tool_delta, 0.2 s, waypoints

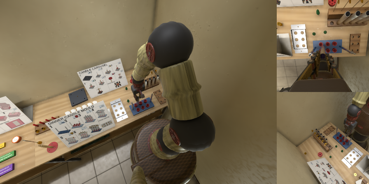R -1 824 425, 0 100 1, 90 -1 43, 22. Base. Camera 1853, 0 87 50, 100 0 0

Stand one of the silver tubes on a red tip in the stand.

R467486516501499500491
